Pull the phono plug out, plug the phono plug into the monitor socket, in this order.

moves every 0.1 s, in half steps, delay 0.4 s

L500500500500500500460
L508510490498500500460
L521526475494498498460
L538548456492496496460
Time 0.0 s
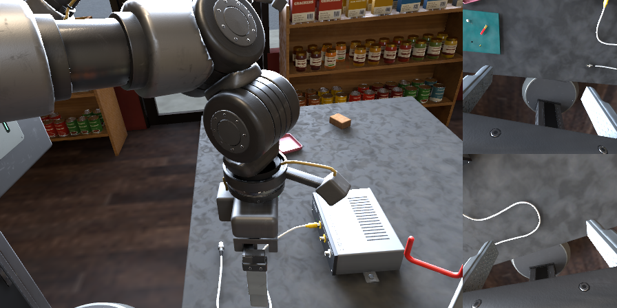C534 R501595323500600500490500401110e446514295 L498568419500600500490500401110e446493455

L551566440488496493460
L555576432486496493462
L555580432484494493500
L553582434484494493500
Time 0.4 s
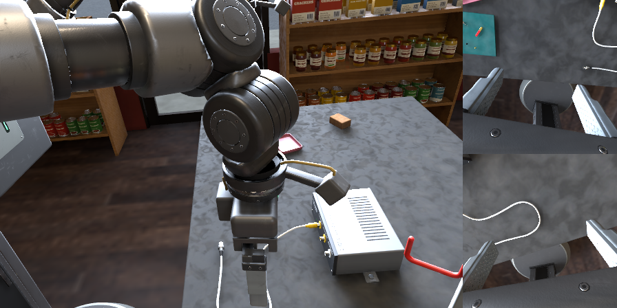C534 R501595323500600500490500401110e446514295 L503575414502600496491497400065e449496454

L553584436486494493500e543584474
L551588436486494493500e543596472
L549592438484494493500e537594476
L545596444484494493500
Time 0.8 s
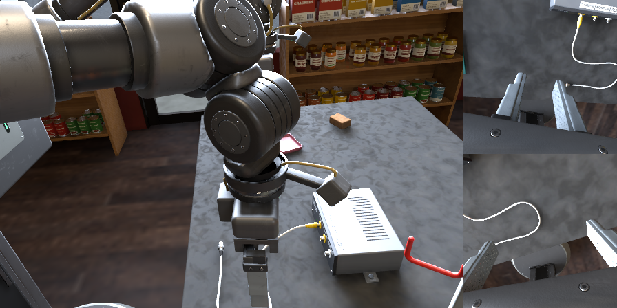C534 R501595323500600500490500401110e446514295 L512588402505599488494488401034e458509448

L541598446484494491500
L534600450486496491500
L530602453488496493500
L526604457490496496500
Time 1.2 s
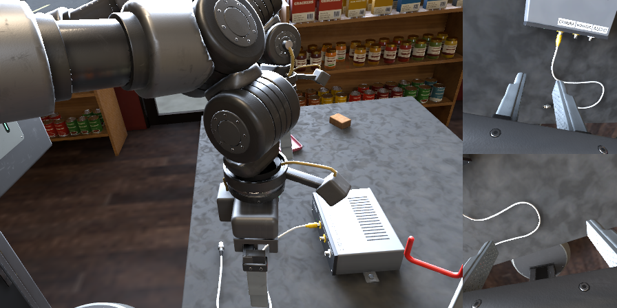C534 R502595323500600500490500401110e446514295 L521605391509597479497479402034e465526442

L522610461494498496500
L517594469
L511566480
L507532488
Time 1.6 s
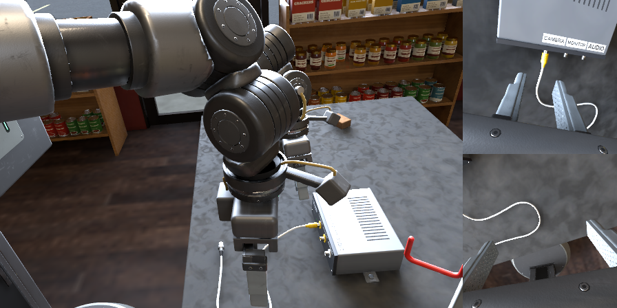C534 R501595323500600500490500401110e446514295 L528627381513595471499471404034e468542436

hold
L500502500
hold
hold
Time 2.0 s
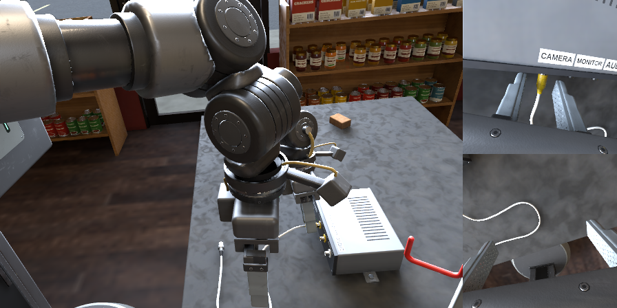C534 R502595323500600500490500401110e446514295 L529639377514595471499471404034e468554428

L500500500500500500466
L500498498
hold
hold
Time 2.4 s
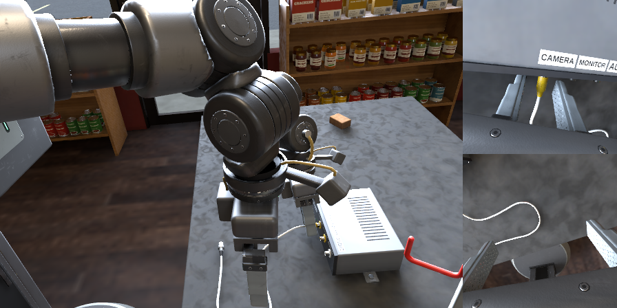C534 R501595323500600500490500401110e446514295 L530639377514595471499471404034e468554428

hold
hold
hold
hold
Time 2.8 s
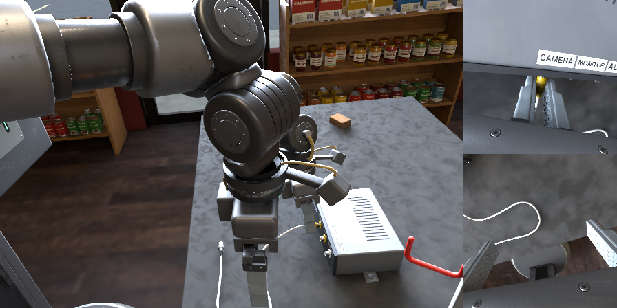C534 R501595323500600500490500401110e446514295 L530639377514595471499471404010e468554428

L492500500500500502500
L486500499500502504500
L478500499500502502500
L468500499
L462500498
L460498496500502502500
L469500485
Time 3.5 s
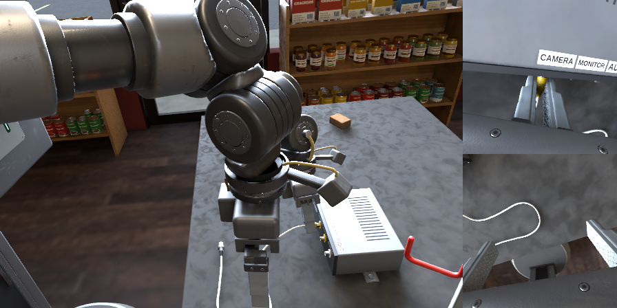C534 R502595323500600500490500401110e446514295 L530639377514595471499471404010e468553429

L475500471
L496498460
L508500454
L514502465
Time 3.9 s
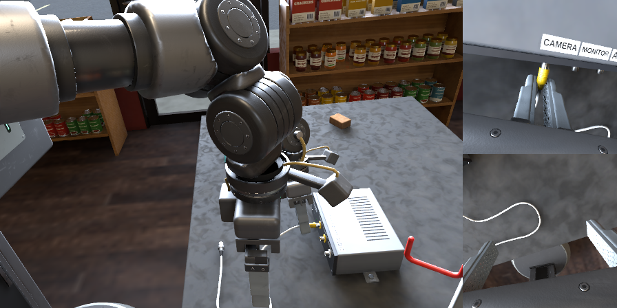C534 R502595323500600500490500401110e446514295 L524639376515595471499471404010e468553434

L511500476
R498498502 L506498490
L502498492
hold
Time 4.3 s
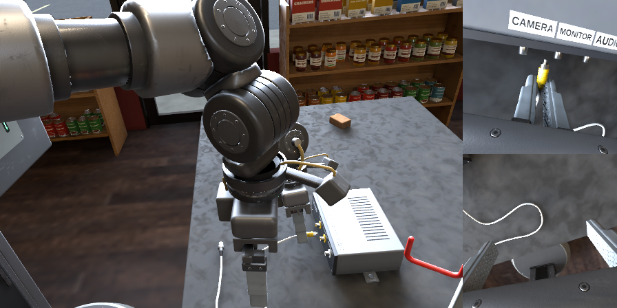C534 R502595323500600500490500401110e446514295 L525639368514595471498471404010e468554425

L502500496
L502500496500500500500
R500500500
hold
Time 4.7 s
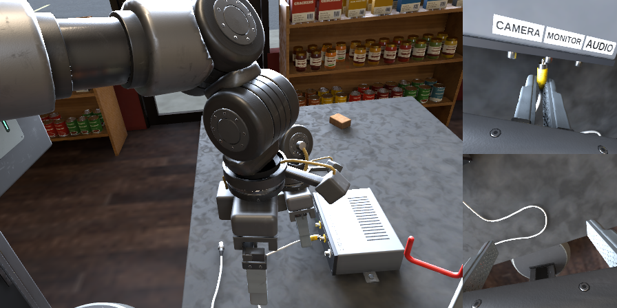C534 R501595323500600500490500401110e446514295 L525639368514595471499471404010e467554423

hold
L496500498
L490500498
hold
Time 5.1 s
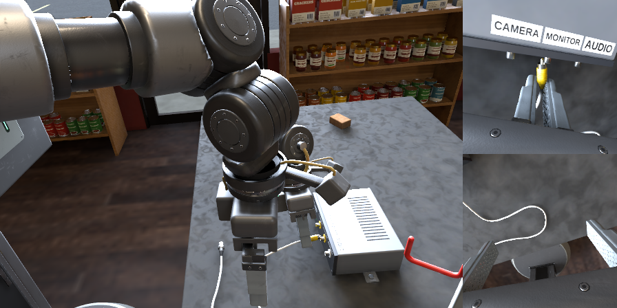C534 R501595323500600500490500401110e446514295 L525639367514595472500472404009e467555422

L494498498
L498498500
hold
R500500500
L498500502500506500500
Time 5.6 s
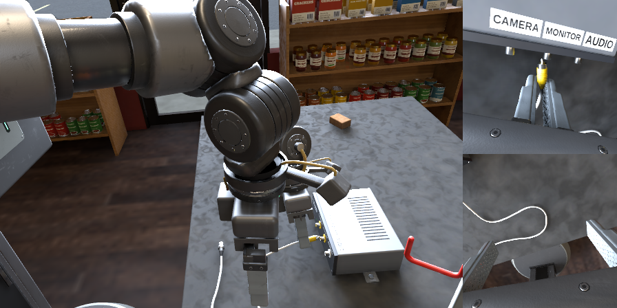C534 R501595323500600500490500401110e446514295 L524639367514595471499471404009e467554424

L496500502500518500500
L496500502500526502500
L498500504500530502500
L500500502500524502500
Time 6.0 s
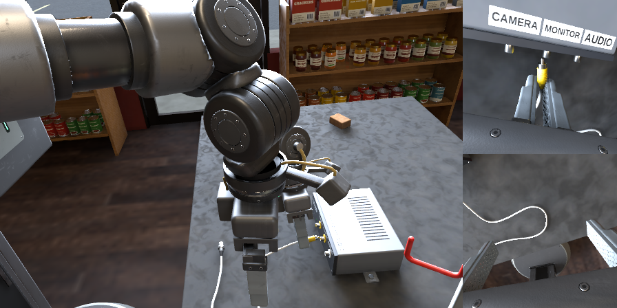C534 R501595323500600500490500401110e446514295 L524639367514595471498471404009e468554424

L500500502500514500500
L500500500
hold
hold
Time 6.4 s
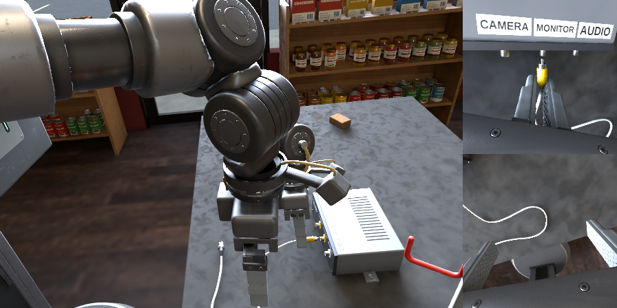C534 R501595323500600500490500401110e446514295 L524639368507595469482471406009e467554422

L504500500
L508500498
L514500499
L516500501504498498500
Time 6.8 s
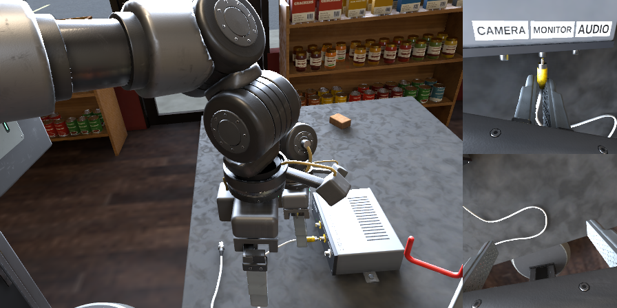C534 R501595323500600500490500401110e446514295 L524639368507595469480471406009e467554421

L514504505516498499500
L512502505526498499500
L512502503510500498500
L512502499484500497500
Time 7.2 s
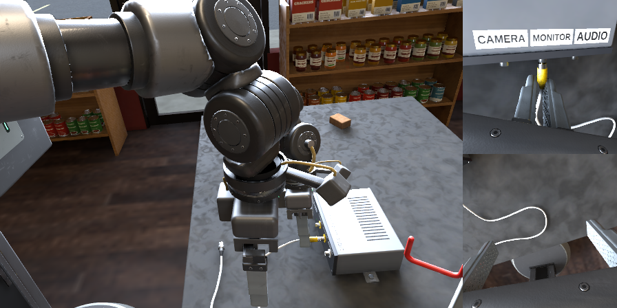C534 R501595323500600500490500401110e446514295 L526639368507595470480472406009e466555417

L514502497462500496500
L514500499460500496500
R504502500 L516500501486498497500
L516502505518498499500
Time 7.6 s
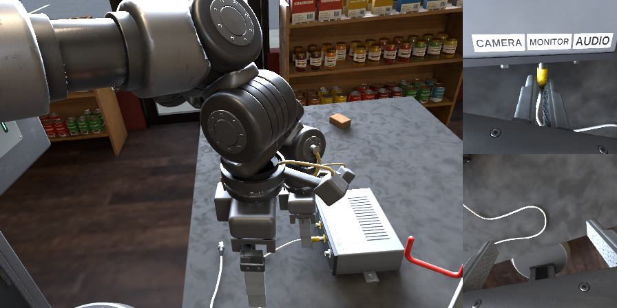C534 R501594323500600500490500401110e446514295 L526639368507597475480477405009e464557410

L516504505538498498500
L518502505538498496500
L518502503516498497500e484506449
R504502502 L518502501486498495500e514496541
